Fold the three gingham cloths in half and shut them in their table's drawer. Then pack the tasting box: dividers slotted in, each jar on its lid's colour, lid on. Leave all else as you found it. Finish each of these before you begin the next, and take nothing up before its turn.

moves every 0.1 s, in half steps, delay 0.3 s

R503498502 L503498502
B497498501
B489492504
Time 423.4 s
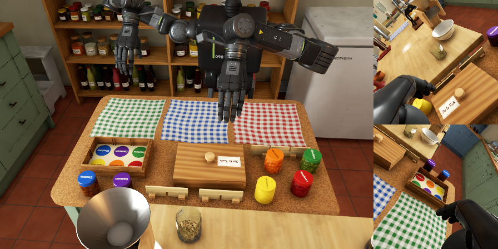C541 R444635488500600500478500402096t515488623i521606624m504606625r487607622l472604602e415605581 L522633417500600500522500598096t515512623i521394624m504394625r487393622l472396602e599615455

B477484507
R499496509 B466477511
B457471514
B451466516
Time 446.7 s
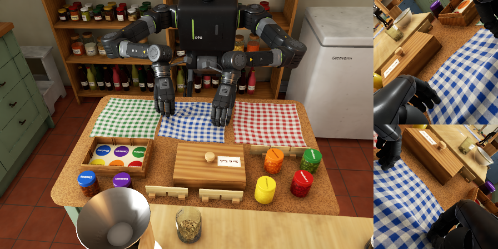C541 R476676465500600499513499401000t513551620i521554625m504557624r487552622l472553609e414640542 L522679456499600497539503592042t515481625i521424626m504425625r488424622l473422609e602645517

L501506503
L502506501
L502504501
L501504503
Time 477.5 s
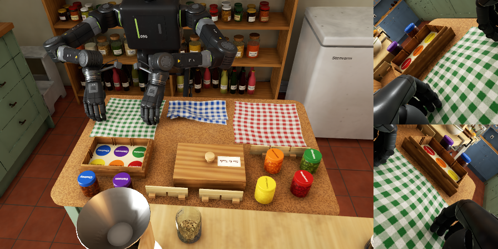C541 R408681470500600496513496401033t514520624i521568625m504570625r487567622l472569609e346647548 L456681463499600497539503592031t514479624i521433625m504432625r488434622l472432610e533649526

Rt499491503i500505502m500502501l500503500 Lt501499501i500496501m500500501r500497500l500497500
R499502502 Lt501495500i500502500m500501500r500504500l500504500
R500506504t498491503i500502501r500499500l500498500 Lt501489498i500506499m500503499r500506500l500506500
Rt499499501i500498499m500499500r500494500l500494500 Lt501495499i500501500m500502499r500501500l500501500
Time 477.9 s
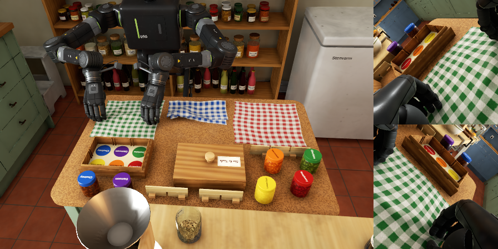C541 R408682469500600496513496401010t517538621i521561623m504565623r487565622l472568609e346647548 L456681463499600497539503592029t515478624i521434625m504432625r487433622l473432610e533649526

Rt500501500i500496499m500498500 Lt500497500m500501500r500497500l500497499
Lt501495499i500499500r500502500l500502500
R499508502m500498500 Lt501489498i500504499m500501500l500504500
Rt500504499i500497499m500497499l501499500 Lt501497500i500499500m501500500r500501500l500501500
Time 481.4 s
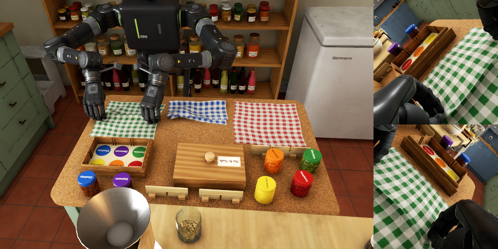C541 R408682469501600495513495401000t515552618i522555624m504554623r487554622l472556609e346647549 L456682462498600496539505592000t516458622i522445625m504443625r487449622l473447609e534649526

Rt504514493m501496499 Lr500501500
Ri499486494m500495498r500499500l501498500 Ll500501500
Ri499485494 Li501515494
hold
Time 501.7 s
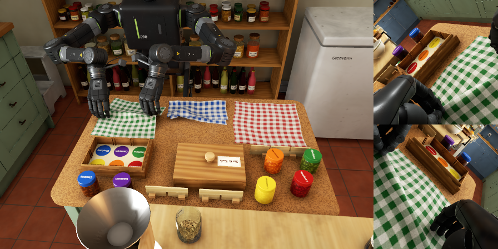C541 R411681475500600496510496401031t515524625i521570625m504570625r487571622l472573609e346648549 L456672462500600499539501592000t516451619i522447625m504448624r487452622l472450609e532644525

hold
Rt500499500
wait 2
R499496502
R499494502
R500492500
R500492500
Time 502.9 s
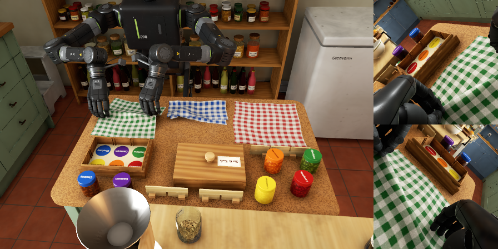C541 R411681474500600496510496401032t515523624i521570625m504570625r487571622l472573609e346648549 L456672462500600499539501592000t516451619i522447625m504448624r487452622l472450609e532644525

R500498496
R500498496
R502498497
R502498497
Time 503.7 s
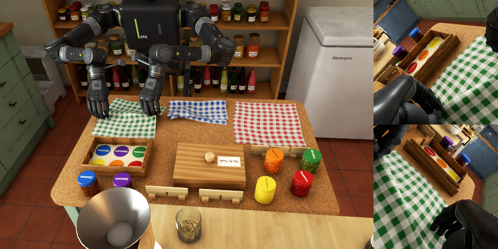C541 R411680473500600496510496401032t515523624i521570625m504570625r487571622l472573609e347648548 L456672462500600499539501592000t516451619i522447625m504448624r487452622l472450609e532644525

R501502503
R501504503
R501506503
R500504500
R500506500
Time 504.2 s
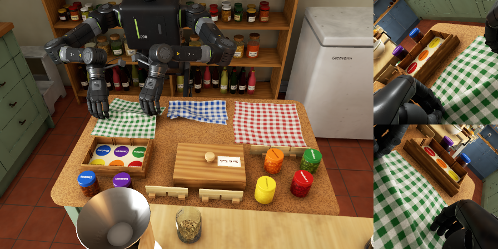C541 R411681472500600496510496401032t515523624i521570625m504570625r487571622l472573609e347648548 L456672462500600499539501592000t516451619i522447625m504448624r487452622l472450609e532644525

R500506500t500501500
R501506503
hold
hold
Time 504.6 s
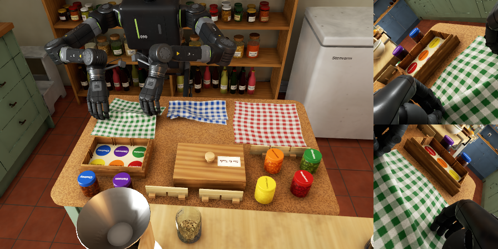C541 R411681472500600496510496401033t515522624i521570625m504570625r487571622l472573609e347648548 L456672462500600499539501592000t516451619i522447625m504448624r487452622l472450609e532644525

Rr500498500l500498500
R500506500t501505500i500498500m500499500r500494500l500494500
Rt501502500m500498500r500498500l500498500
R499506497t501505499m500499500r500496500l500496500
Rt501512497i500495499m500497499r500497500l500497500
R499504497t501503500i500499500m500499500r500499500l500499500
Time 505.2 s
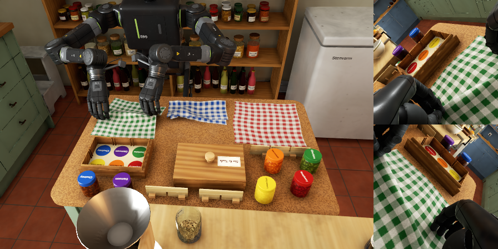C541 R411681472500600497510497401032t514523624i521570625m504570625r487569622l472571609e347649548 L456673462500600499539501592000t516451619i522447625m504448624r487452622l472450609e532644525

R499504497t501510498i500497499m500498499r500498500l500498500
R500504496t500499501i500500501m500499501r500502500l500502500
Rt501507499i500498500m500499500r500497500l500497500
R499504497t502517496i500494498m500497499
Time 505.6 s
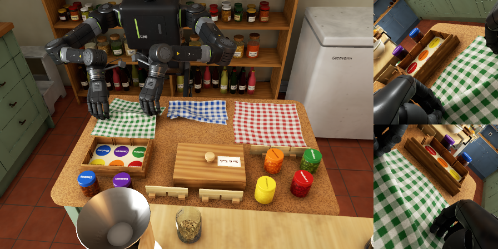C541 R411682472500600497510497401027t515524624i521566625m504567625r487565622l472567609e348649548 L456672463500600499539501592000t516451619i522447625m504448624r487452622l472450609e532644525

R499504497t501503500i501500500m500499500r500499500l500499500
Rt501509499i500498500m500498500r500497500l500498500
R499502497t500496501i500503502m500500501r500501500l501500500
Rt500504499i500499500m500499500r500498500l500497500
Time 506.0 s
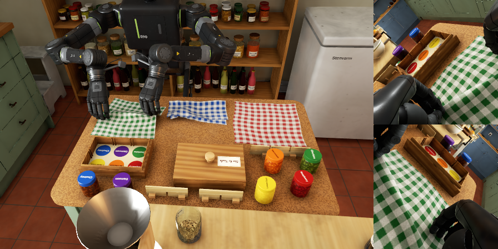C541 R411681471500600497510497401024t515526624i521563624m504566625r487563622l472565609e348648547 L456672462500600499539501592000t516451619i522447625m504448624r487452622l472450609e532644525

R499504497t501517496i500493498m500496499r500498500l500497500
Rt503528490i499486495m500492497r500497500
R499504497t503529489i499487495m500492497
R501500498i499491497m500494498r500497500l500498500
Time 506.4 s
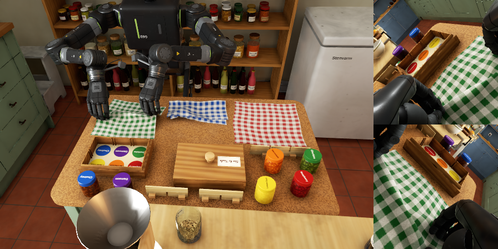C541 R411682471500600497510497401021t515528624i521564625m504564625r487562622l472564609e348648547 L456672462500600499539501592000t516451619i522447625m504448624r487452622l472450609e532644525

R501500498
R501502498t502517492i500489496m501494498r500497500l500498500
R501504498t502518492m501493498l501498500
R501504498i500489496r500498500l501498500
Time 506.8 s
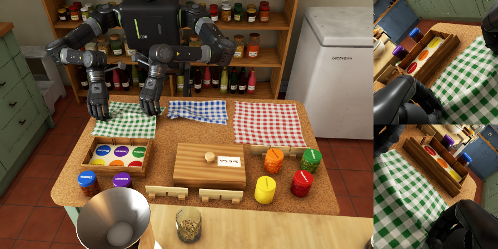C541 R411682470500600496510496401000t516543620i520556623m504560623r487559622l472561609e349649547 L456673462500600499539501592000t516451619i522447625m504448624r487452622l472450609e532644525

R501504498t502519491m500493498l500498500
R501506498500500500500i499488496m500493498r500498500l500498500
R502506497t502520491m500493498
Ri499488495
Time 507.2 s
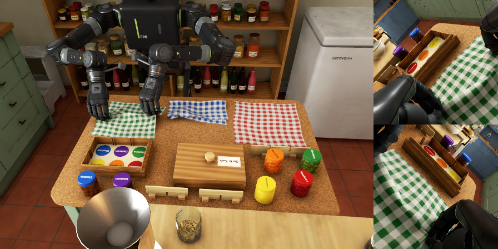C541 R411682470500600496510496401000t516543621i521556624m504559624r487556622l473558609e349649547 L456672463500600499539501592000t516451619i522447625m504448624r487452622l472450609e532644525

R500506496t502522490i500487495m500492497r500499500l500499500
R500504496r500499500
Rl500499500
Rt503523489i498488495m501492497r500498500l500498500
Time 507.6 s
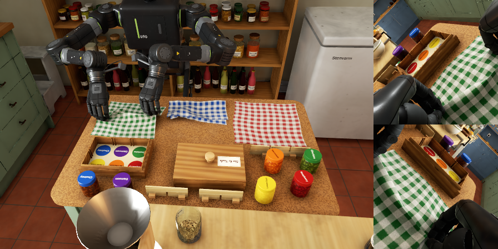C541 R411682469500600496510496401000t516542622i520555624m504557624r487554622l473556609e349649547 L456672463500600499539501592000t516451619i522447625m504448624r487452622l472450609e532644525

Rt503523489
Ri498489495
Ri499488495
Rt504523489m501491497
hold
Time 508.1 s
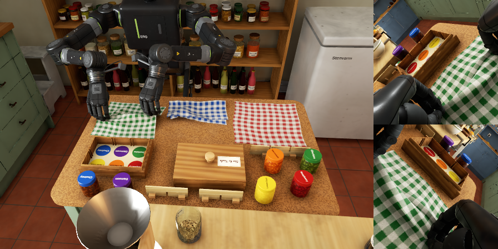C541 R411682469500600496510496401000t515542622i520553624m504557624r487552622l472554609e350649546 L456672462500600499539501592000t516451619i522447625m504448624r487452622l472450609e532644525

Rt504524489r500499500l500499500
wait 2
R498504499t503522490i500489496
R498502499t502510496i500496498m501496498r500504500l500504500
R500500500t500496501i500505501m500502500r500507500l500507500
R499498502t500493502i500507501r500507500
R499494502t499488502i500511502m500506501r500508500l500507500
R499492502i500505501m500504501r500504500
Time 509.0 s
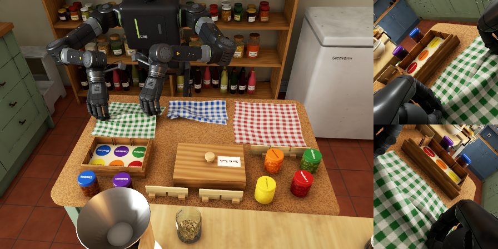C541 R411682468500600496510496401000t515542623i521552624m504557625r487551622l472553609e350649546 L456672462500600499539501592000t516451619i522447625m504448624r487452622l472450609e532644525

R502490501t499486501i500505500m500505500r500506500l500507500
R500490500t500492501i500501500m500501500r500503500l500503500
R501490498t500496500i500504500m500504500r500505500l500505500
R499492497503500499500t500501500
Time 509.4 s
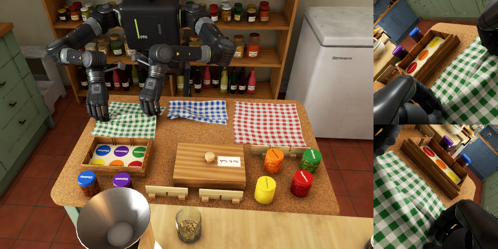C541 R411681468500600496510496401014t515533624i521562626m504561626r487561622l472562609e350648546 L456673462500600499539501592000t516451619i522447625m504448624r487452622l472450609e532644525

R502490497t500500499i500504500m500504500r500504500l500504500
R500490496t500501500i500502500r500502500
R500492496502500501500t500498500i500503500m500503500r500503500l500503500
R499492494
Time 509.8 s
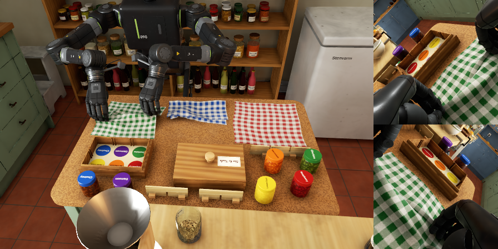C541 R411680468500600497510497401024t515526625i521565626m504565626r487566622l472568609e350648546 L456672462500600499539501592000t516451619i522447625m504448624r487452622l472450609e532644525

R500494496502500501500t500497500i500503500m500503500r500503500l500503500
R500494496
hold
hold
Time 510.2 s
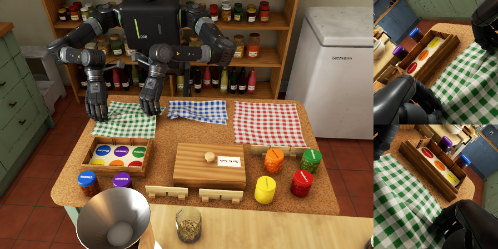C541 R411679466500600498510498401028t515525625i521568626m504569626r487569622l472571609e351647545 L456672462500600499539501592000t516451619i522447625m504448624r487452622l472450609e532644525

R501498503
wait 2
R500500504
R500500507
R499502509
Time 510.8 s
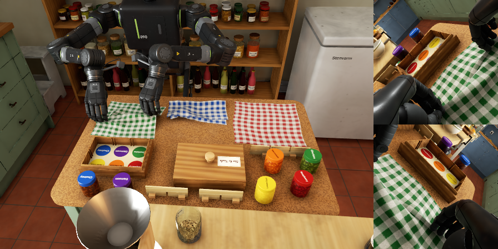C541 R411678466500600499510499401032t515523624i521570626m504571626r487571622l472573609e352646544 L456672462500600499539501592000t516451619i522447625m504448624r487452622l472450609e532644525

R499502509
R500502507
R501502506
R500504504
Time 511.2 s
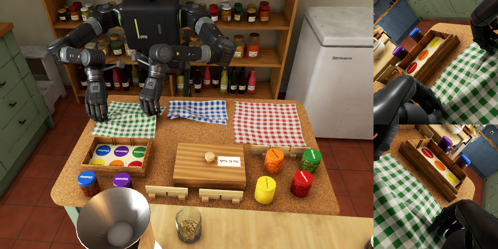C541 R411679467500600499510499401032t515523624i521570626m504571626r487571622l472573609e352647545 L456672462500600499539501592000t516451619i522447625m504448624r487452622l472450609e532644525

R501504503
R501506503
R501498503
hold
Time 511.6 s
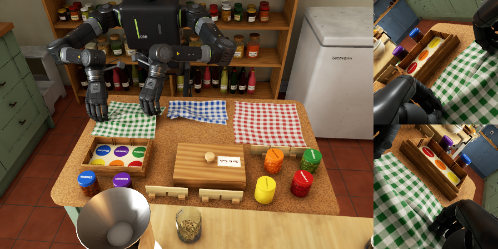C541 R411680467500600498510499401032t515523624i521570626m504570625r487571622l472573609e351647545 L456672462500600499539501592000t516451619i522447625m504448624r487452622l472450609e532644525

hold
hold
hold
Rm500501500
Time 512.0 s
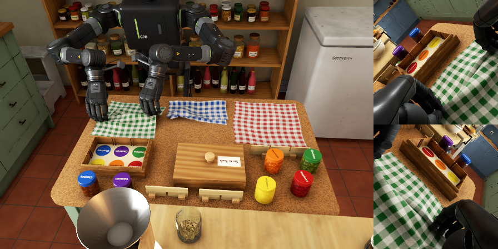C541 R411680467500600498510498401032t515523624i521570626m504570625r487571622l472573609e351647545 L456673462500600499539501592000t516451619i522447625m504448624r487452622l472450609e532644525

hold
R500500500
R500502500
R502504501
hold
R501504503
R501504503503500499500m500502502
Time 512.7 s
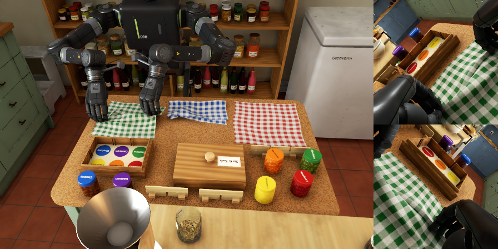C541 R411680467500600498510499401032t515523624i521570626m504570625r487571622l472573609e351647545 L456672462500600499539501592000t516451619i522447625m504448624r487452622l472450609e532644525

hold
R501504503t500501500i500499500m500500501r500499500l501499500
R501506503
Rt500502500i500498500m500499501r500498500l500498500
Rt501505499i500497499m500499500r500494500l500494500
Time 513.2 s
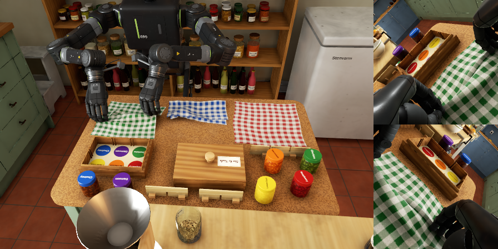C541 R411680467500600499510499401032t515523624i521570626m504570625r487571622l472573609e351647545 L456672462500600499539501592000t516451619i522447625m504448624r487452622l472450609e532644525

Rt500502500i500498500m500499500r500498500l500498500
Rt500503499i500498499r500494500l500495500
R501504503t501507498i500496499m500499500l500496500
R501504503t500501500i500499500m500501501r500498500l500498500
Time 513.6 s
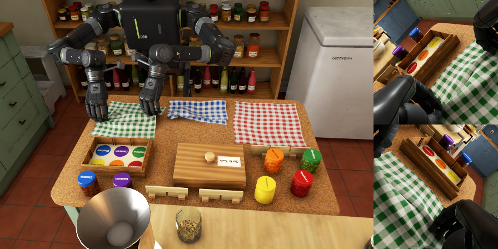C541 R411680467500600499510499401026t515527624i521567625m504567625r487567622l472569609e351648545 L456673462500600499539501592000t516451619i522447625m504448624r487452622l472450609e532644525

Rt500506499i500497500m500499500r500499500l500498500
R501504503t501512497i500493499m500498500r500499500
Rt500498501i500501501m500501501r500501500l500501500
R501504503t500499501i500500501m500500501r500497500l500498500
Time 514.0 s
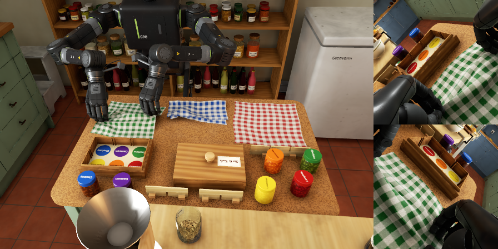C541 R411680467500600499510499401020t515530623i521565625m504566625r487564621l472566609e351648545 L456672462500600499539501592000t516451619i522447625m504448624r487452622l472450609e532644525

Rt499493502i500502501m500500501r500501500l500501500
R501504503t500501500i500498499m500501501r500496500l500496500
Rt500506499i500495499m500499500r500496500
Ri500496499
